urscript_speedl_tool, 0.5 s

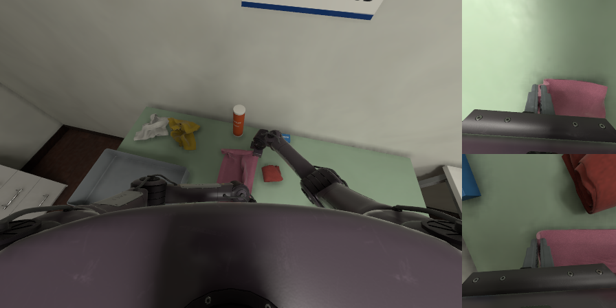R 156 816 444, 4 98 17, -25 18 -95, 4. L 56 813 90, 0 100 0, -97 0 25, 3. Base. Head 0 62. Camera 856, 0 88 47, 100 0 0

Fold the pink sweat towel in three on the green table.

speedl(in_tool([0.000, 0.000, 0.001, 0.00, 0.00, 0.00]), a=5) # right
rq_move(255) # right
speedl(in_tool([0.000, 0.004, 0.001, 0.00, 0.00, 0.00]), a=5) # left
rq_move(255) # left
set_base([0.000, 0.000, 0.000])
set_head([0.00, 0.00])
